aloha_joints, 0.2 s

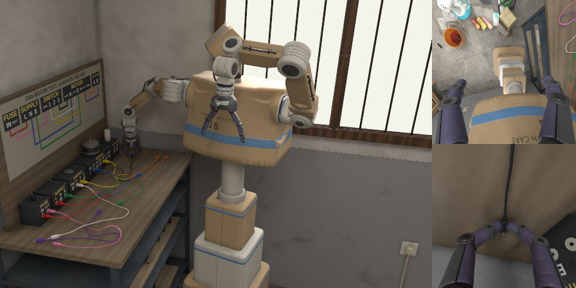R joints 101 136 -139 65 -46 -9 82, -210 -699 16, -25 -17 -95, 57 -82 0, 5, tips 0 -11 145, 0 11 146. L joints 141 5 -92 98 -84 51 -85, 274 69 452, 0 0 -100, 0 -100 0, 126, tips 0 75 146, 0 -74 147. Torso joints 632. Base. Camera 1508 630 981, -83 -40 -38, -44 90 3
[2.467, 0.081, -1.600, 1.711, -1.469, 0.888, -1.475, 1.00, 0.000, 0.075, 0.146, 0.000, -0.074, 0.147, 1.766, 2.372, -2.433, 1.143, -0.803, -0.150, 1.423, 0.04, 0.000, -0.011, 0.145, 0.000, 0.011, 0.146, 0.632, 0.000, 0.000, 0.000]

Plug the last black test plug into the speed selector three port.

[2.466, 0.083, -1.600, 1.713, -1.469, 0.888, -1.475, 1.00, 0.000, 0.075, 0.146, 0.000, -0.074, 0.147, 1.759, 2.376, -2.426, 1.150, -0.801, -0.150, 1.423, 0.00, 0.000, 0.021, 0.125, 0.000, -0.033, 0.112, 0.632, 0.000, 0.000, 0.000]
